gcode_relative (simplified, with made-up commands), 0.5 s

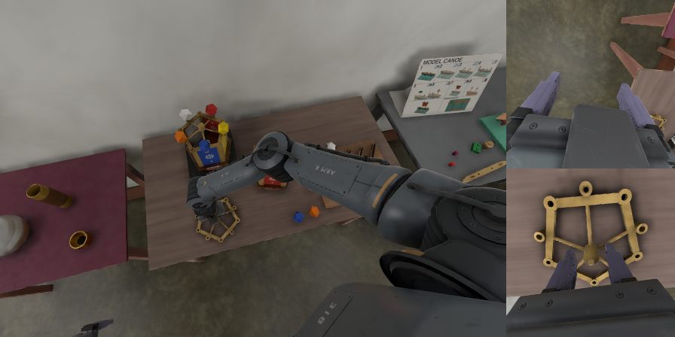R 443 -55 38, 0 -1 -100, -40 -92 0, 46. L 341 399 195, 1 0 -100, 82 -58 0, 94. Base. Camera 203 -41 957, 29 -28 -92, -69 -72 0

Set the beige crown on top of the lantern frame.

T1 G91 G1 X-0.3 Y0.2 Z-0.1 A0.0 B0.0 C0.0 S19.8
